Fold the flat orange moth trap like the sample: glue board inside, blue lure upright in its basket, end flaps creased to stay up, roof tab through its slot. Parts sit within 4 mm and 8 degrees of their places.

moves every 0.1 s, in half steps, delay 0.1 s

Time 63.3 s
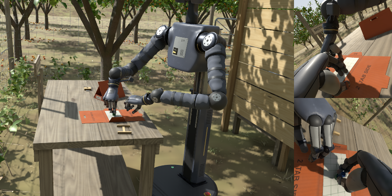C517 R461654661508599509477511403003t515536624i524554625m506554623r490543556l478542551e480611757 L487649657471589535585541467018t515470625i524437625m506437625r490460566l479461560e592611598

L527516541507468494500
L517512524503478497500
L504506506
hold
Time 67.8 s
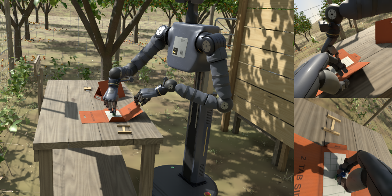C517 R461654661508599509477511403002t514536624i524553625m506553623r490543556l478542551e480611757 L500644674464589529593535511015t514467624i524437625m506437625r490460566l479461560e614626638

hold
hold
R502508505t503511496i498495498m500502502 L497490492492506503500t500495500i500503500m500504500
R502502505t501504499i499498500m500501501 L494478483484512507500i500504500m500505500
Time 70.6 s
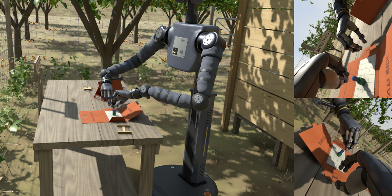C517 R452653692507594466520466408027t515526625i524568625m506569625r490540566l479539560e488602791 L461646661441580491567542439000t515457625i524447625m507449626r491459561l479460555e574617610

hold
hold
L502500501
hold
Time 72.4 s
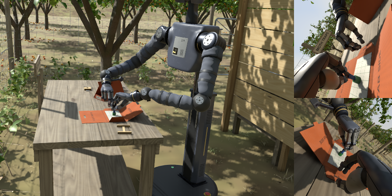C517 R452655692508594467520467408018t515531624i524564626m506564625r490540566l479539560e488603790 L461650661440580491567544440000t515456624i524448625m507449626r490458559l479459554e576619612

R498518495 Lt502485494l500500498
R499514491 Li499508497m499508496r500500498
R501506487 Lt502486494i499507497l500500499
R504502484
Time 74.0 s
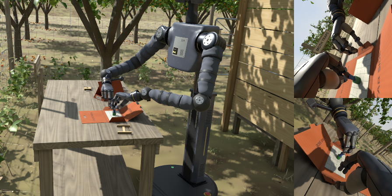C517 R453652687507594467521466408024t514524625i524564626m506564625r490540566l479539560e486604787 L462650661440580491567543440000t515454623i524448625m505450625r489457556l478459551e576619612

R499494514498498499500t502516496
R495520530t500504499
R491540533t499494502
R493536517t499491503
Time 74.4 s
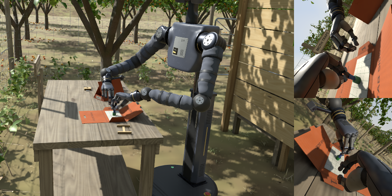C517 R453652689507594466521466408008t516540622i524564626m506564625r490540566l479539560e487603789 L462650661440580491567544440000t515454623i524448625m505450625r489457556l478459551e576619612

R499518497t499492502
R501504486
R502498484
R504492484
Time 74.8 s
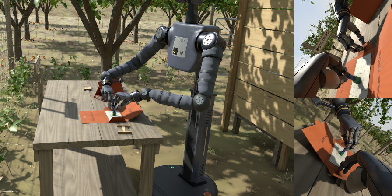C517 R453657691508594466521465409019t515530625i524564626m506564625r490540566l479539560e488605788 L462650661440580491567544440000t515454623i524448625m505450625r489457556l478459551e576619612

R505488481
R505486476500502500500t501503499
R505486476496506499500
R505490476492514499500t501504499
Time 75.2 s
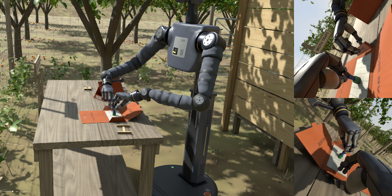C517 R454654687507594466521465408021t515528625i524564626m506564625r490540566l479539560e488605787 L462650661440580491567543440000t515454623i524448625m505450625r489457556l478459551e576619612

R506494474487520499500
R506500474486524499500t500505499
R505504476484524498500
R505510481486522499500t500505499
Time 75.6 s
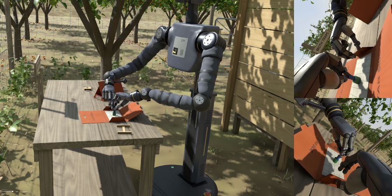C517 R455653681503591458508458410020t515528624i524564626m506564625r490540566l479539560e492607788 L462650661440580491567543440000t515454623i524448625m505450625r489457556l478459551e576619612

R505516483489518500500t501505500
R503516488493512502500
R500514494496506500500
R499508497t501500500
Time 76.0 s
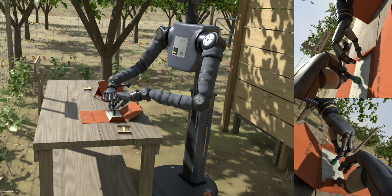C517 R456655678498587451496451413015t515533624i524564626m506564625r490540566l479539560e498611787 L462650661440580491567544440000t515454623i524448625m505450625r489457556l478459551e576619612

Rt500498500
R500504500t500496501
R499500502t500495501
R498492506506492500500t500495501e478484506
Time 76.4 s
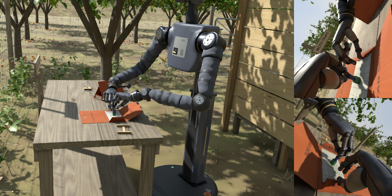C517 R456655677497586450495450414014t515535624i524564626m506564625r490540566l479539560e498612787 L462650661440580491567544440000t515454623i524448625m505450625r489457556l478459551e576619612

R495484513511482500500t500494501
R491478518513478499500
R491480522515478500500
R493478523513480501500t500499500
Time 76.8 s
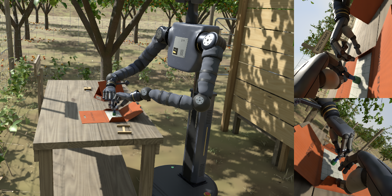C517 R455652680502589455504455411019t515530625i524564626m506564625r490540566l479539560e493608788 L462650661440580491567544440000t515454623i524448625m505450625r489457556l478459551e576619612

R492478520511484500500t500501500
R487480506512504496500
R483484489516522493500
R479490477516532493500
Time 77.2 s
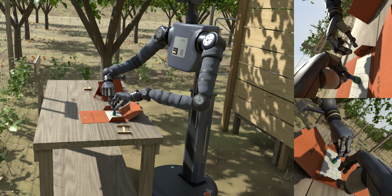C517 R454648684506593463513463408020t515529625i524564626m506564625r490540566l479539560e487603789 L462650661440580491567544440000t515454623i524448625m505450625r489457556l478459551e576619612

R472492472514534492500
R467494468514534492500
R463498468514534491500
R460502465516534491500
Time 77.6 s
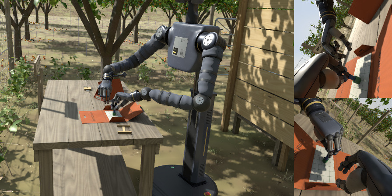C517 R448646679503596474487474404019t515530625i524564626m506564625r490540566l479539560e483602785 L462650661440580491567544440000t515454623i524448625m505450625r489457556l478459551e576619612

R456504464516534493500
R454506463516534493500
R454508463514532491500
R453510462514532492500
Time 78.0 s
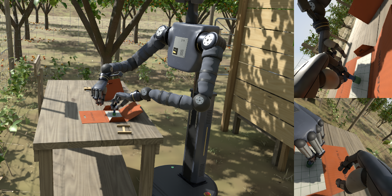C517 R439647672504599484462487408019t515530625i524564626m506564625r490540566l479539560e480606773 L462650661440580491567544440000t515454623i524448625m505450625r489457556l478459551e576619612

R453512462516534493500
R454514463516534493500
R457512466516530493500
R474508479510520497500
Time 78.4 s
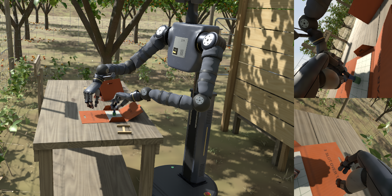C517 R430649664508600494441499420019t515530625i524564626m506564625r490540566l479539560e476608758 L462650661440580491567543440000t515454623i524448625m505450625r489457556l478459551e576619612

hold
hold
hold
R480506486506512496500
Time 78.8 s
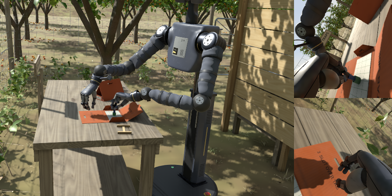C517 R427650661509600497434504425019t515530625i524564626m506564625r490540566l479539560e475607752 L462650661440580491567544440000t515454623i524448625m505450625r489457556l478459551e576619612

R464512471512526492500
R458514464514534491500
R463514468516534493500
R466512472516532493500
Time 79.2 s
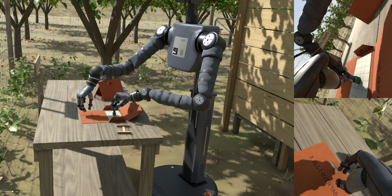C517 R421652657513599503423512437019t515530625i524564626m506564625r490540566l479539560e474605741 L462650661440580491567544440000t515454623i524448625m505450625r489457556l478459551e576619612

R471510476516530493500
R482506485510520497500
R494502493
hold
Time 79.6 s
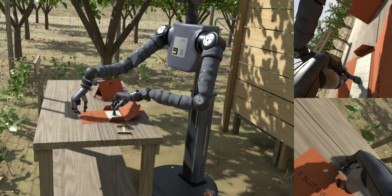C517 R416654652519598509413521455019t515530625i524564626m506564625r490540566l479539560e472600726 L462650661440580491567544440000t515454623i524448625m505450625r489457556l478459551e576619612

hold
hold
R498502499
R498504499
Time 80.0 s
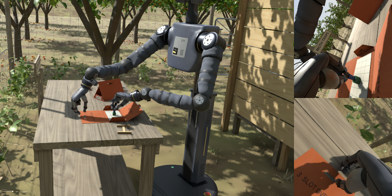C517 R416654652518598509413520456019t515530625i524564626m506564625r490540566l479539560e472600726 L462650661440580491567544440000t515454623i524448625m505450625r489457556l478459551e576619612

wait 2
R498500499
hold
R498502499
R500512500501500498500
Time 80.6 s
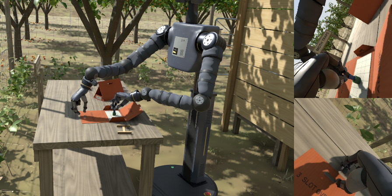C517 R416654652518598509413520456019t515530625i524564626m506564625r490540566l479539560e472600726 L462650661440580491567544440000t515454623i524448625m505450625r489457556l478459551e576619612

R501520498
R501518498
R503514499
R506508500
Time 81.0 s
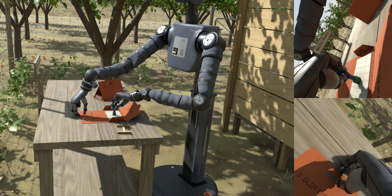C517 R416657652519598509413521456019t515530625i524564626m506564625r490540566l479539560e473600725 L462650661440580491567544440000t515454623i524448625m505450625r489457556l478459551e576619612

R509504504
R509504504
R507502503i500499500
R506496502m500498500
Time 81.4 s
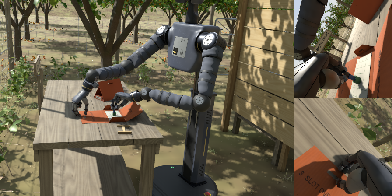C517 R417657652518598509413520456020t515530625i524566626m506565625r490540566l479539560e473601726 L462650661440580491567544440000t515454623i524448625m505450625r489457556l478459551e576619612

R506486502i500496499
R506472502
R507460503i499494499m500496499
R514448503i499494499m500495499
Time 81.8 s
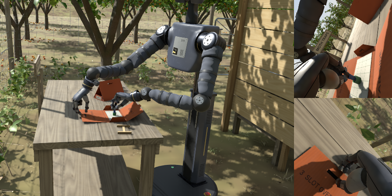C517 R418654652518598509413521456021t515530625i524567626m506566626r490540566l479539560e473601727 L462650661440580491567544440000t515454623i524448625m505450625r489457556l478459551e576619612

R521438506i499493498
R531434508m500495498e489494522
R539438511i499492497m500498499
R549444513499500504500i499491497m500501500
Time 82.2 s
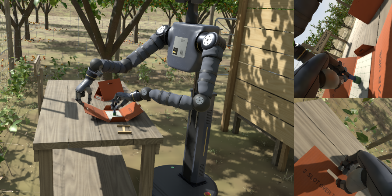C517 R422639654518598509412520456019t515530625i524566626m506561625r490540566l479539560e471601731 L462650661440580491567544440000t515454623i524448625m505450625r489457556l478459551e576619612

R556452516494500509500m500502501
R564460518491500518500i499492498
R571470521489500523500i499492498
R576480521488498525500m500502500
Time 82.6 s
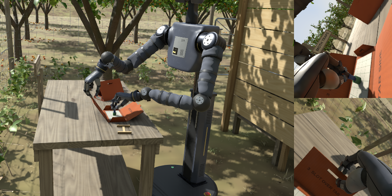C517 R433628657507600502411507456018t515530625i524563625m506562625r490540566l479539560e473604739 L462650661440580491567544440000t515454623i524448625m505450625r489457556l478459551e576619612

R576488519490498526500i499494499
R568496518492500520500
R552504514495500513500i500498500
R529508507i500500501
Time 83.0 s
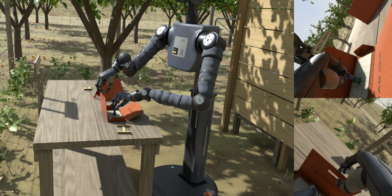C517 R447624661488599494411487456016t515530625i523558624m506564625r490540566l479539560e479610749 L462650661440580491567544440000t515454623i524448625m505450625r489457556l478459551e576619612

R510508502i501502501
Ri501503501
R498510499501498498500i501504501
Ri501505501
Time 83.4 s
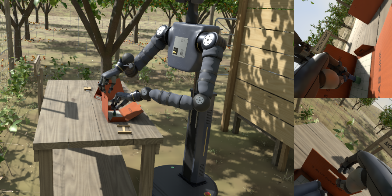C517 R449624661487599493411485456016t515530625i523558624m506564625r490540566l479539560e480612750 L462650661440580491567544440000t515454623i524448625m505450625r489457556l478459551e576619612

R501508498i501505501
Ri501504501e496498500
R501508498i500503501m500499500
Ri500502501
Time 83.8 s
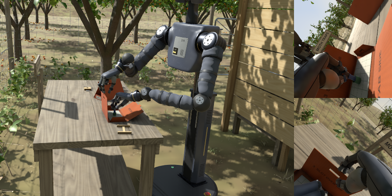C517 R450624661487599492412485456019t515530625i524563625m506565625r490540566l479539560e480611751 L462650661440580491567544440000t515454623i524448625m505450625r489457556l478459551e576619612

Rm500498500
hold
L501504498
R501510503m500497499 L501494498
Rm500496499 L508484501
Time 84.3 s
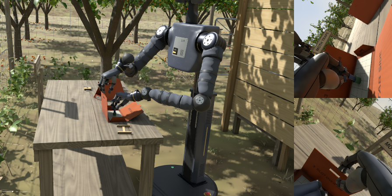C517 R450624661487599492412485455020t515530625i524564626m507565626r490540566l479539560e480611751 L462649661440580491567543440000t515454623i524448625m505450625r489457556l478459551e576619611

Ri500500501 L519474505
Ri500500501 L544466513499502502500
Ri500501500m499496498 L568460518499504502500
Ri500501500m499496498 L580462521497506503500
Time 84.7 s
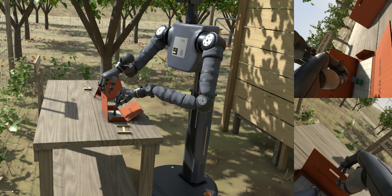C517 R450624661487599492412485455019t515530625i524563626m507565626r490540566l479539560e480611751 L469643663440580491566543439000t515454623i524448625m505450625r489457556l478459551e579619610

Rm499496498 L584468522497508503500
Ri500501500m500496498 L587478525499512504500
L589488526499514504500t501492497i498504499m500505498r500499498l500499498
L589502526496516505500t500499500i499501500m501502500r500499499l500499499
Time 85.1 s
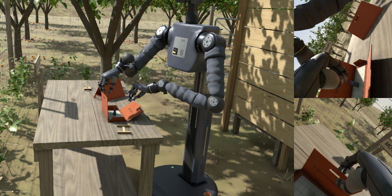C517 R450624661487599492412485455018t515530625i524563625m506563625r490540566l479539560e480611751 L487637668438578494561544434000t515454623i524448625m505450625r489457556l478459551e593618607

L584516527495518507500t501500500i500501500m500501500r500501501l501500501
Ri500502501 L570528523497520507500t501499499r500502503l501501503
Rm500497499 L555538519498520506500t501499499r500502504l501502504
Ri500503501 L535544514496518505500t500498498r500501504
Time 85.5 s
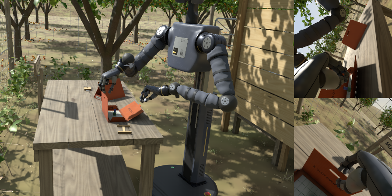C517 R450624661487599492412485455018t515530625i524562625m506563625r490540566l479539560e480611751 L504640674433575501549544425000t516456624i524447626m506449626r490458557l478459552e607614605

L518546509496516505500t500498499
L497540503498514506500
L481532499499512504500
Ri500503501 L474514496
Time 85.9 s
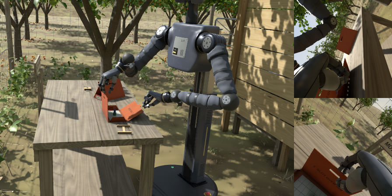C517 R450624661487599492412485455018t515530625i524563625m506563625r490540566l479539560e480611751 L506649676431572506538544419000t516456623i524448626m505450626r490459560l478460554e608612602

L472494494500504500500
Rm501496500 L469472492501504503500
L465458491500504504500
R497510501i500503501 L457454490500504504500i499502499
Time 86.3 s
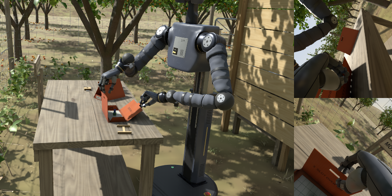C517 R450624661487599492412485455018t515530625i524563625m507564626r490540566l479539560e480611751 L500646674430571509535545418000t516456624i524448626m505450625r490459560l478460554e601610598

R496510500 L453460488501506503500
R496510500m500496498 L448468486501506503500
R496510500 L446478485500506504500
Rm499496498 L446486485502506505500
